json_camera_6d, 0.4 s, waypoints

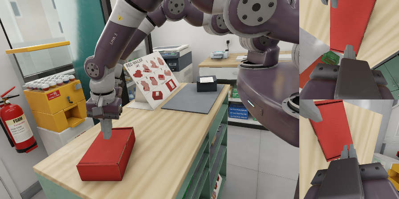R -177 65 690, -21 97 10, -97 -22 12, 7. L -135 111 583, -2 89 45, 99 7 -10, 0. Base. Camera 432, -14 -92 -37
{"right": {"position": [-0.177, 0.065, 0.690], "rotation": [-0.142, 0.067, -0.988, -0.967, -0.222, 0.124], "gripper": 0.007}, "left": {"position": [-0.135, 0.111, 0.583], "rotation": [0.116, -0.446, 0.888, 0.993, 0.067, -0.096], "gripper": 0.000}, "base": [0.000, 0.000, 0.000]}

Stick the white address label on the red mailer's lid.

{"right": {"position": [-0.139, 0.043, 0.703], "rotation": [-0.097, 0.270, -0.958, -0.875, -0.482, -0.048], "gripper": 0.023}, "left": {"position": [-0.181, 0.107, 0.565], "rotation": [0.095, -0.566, 0.819, 0.995, 0.060, -0.073], "gripper": 0.000}, "base": [0.000, 0.000, 0.000]}
